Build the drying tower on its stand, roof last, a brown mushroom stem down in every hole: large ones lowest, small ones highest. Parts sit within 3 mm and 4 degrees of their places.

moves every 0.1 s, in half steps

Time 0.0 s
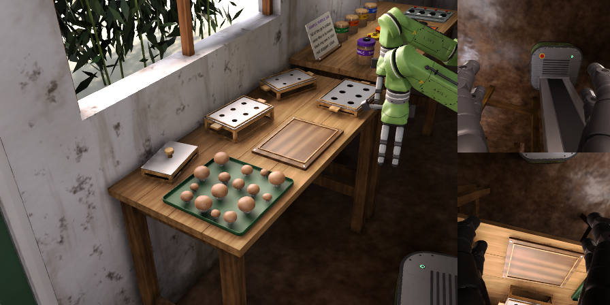C532 R620683625500600500467500405126t518426647i518574647m482574647r482426647e691648622 L604683548500600500533500594126t518574647i518426647m482426647r482574647e673646525

L502500501
R492504516501494498500 L504504516500494500500
R480512544503486499500 L509512543500486500500
R473520572504476498500 L513522571500476500500
R476526595505470496500 L515528591500470500500t500499500i500501500m500501500r500499500
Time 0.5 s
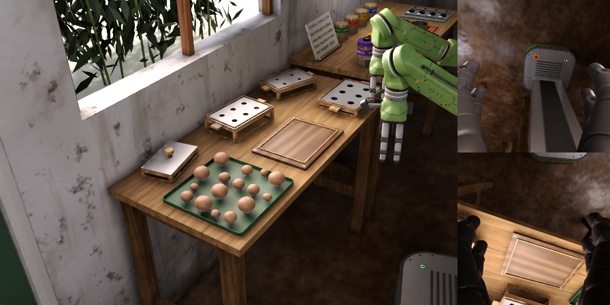C532 R616686635502600502479502402126t518426647i518574647m482574647r482426647e687648623 L606686558500600499521501598126t518574647i518426647m482426647r482574647e671649525

R487528607506466494500t500506500i500494500m500494500r500506500e471512518 L518530599500466500500t500494500i500506500m500506500r500494500e481520505
R501530610508464495500t500512500i500489500m500489500r500511500 L520532603502464501500t500488500i500512500m500512500r500488500
R515530607508464495500t500511500i500489500m500489500r500511500 L521532606502464501500t500489500i500512500m500512500r500488500
R526528604506466494500t500509499i500489499m500489499r500511499 L521532606503466499500t500491500i500511500m500511500r500489500e461524537
R537528602506466494500t500506500i500489500m500489500r500511500 L522530604503466499500t500494500i500511500m500511500r500489500e465512542
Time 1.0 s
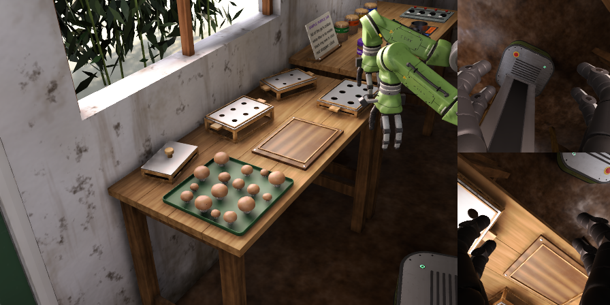C532 R618694664506600507511506401103t518440647i518559647m482559647r482441647e682650628 L611695586500600499489501599103t518560647i518441647m482441647r482559647e661655531

R546528598506464494500t500505500i500489500m500489500r500511500 L523532602503464499500t500495500i500511500m500511500r500489500
R554530593507464492500t500506500i500488500m500488500r500512500 L520532603502464501500t500495500i500511500m500511500r500489500
R558530591505464491500t500507500i500489500m500489500r500511500 L519530605503464502500t500493500i500511500m500511500r500489500
R561530588505464491500t500508500i500489500m500489500r500511500 L520530603504464500500t500492500i500511500m500511500r500489500
R563530585505466491500t500508500i500489500m500489500r500511500 L520532603503466499500t500491500i500511500m500511500r500489500
